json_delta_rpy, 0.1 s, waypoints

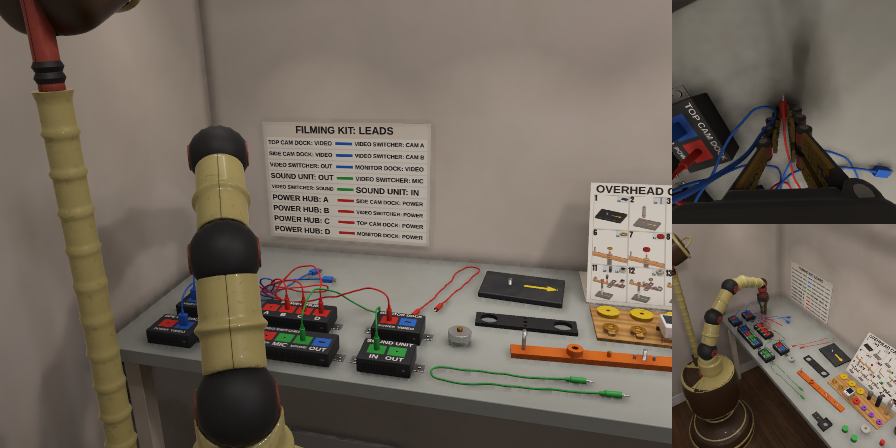R 607 394 840, 0 0 -100, 98 -17 0, 11. Base. Camera -564 -446 1489, 86 40 -33, 41 -91 -4

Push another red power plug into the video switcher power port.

{"arm": {"position": {"x": 1.8, "y": -0.4, "z": 79.7}, "rotation": {"roll": 0.0, "pitch": -0.1, "yaw": 12.6}, "grip": 0.06}, "base": {"forward": 0.1, "left": 0.6, "turn_left": 0.0}}
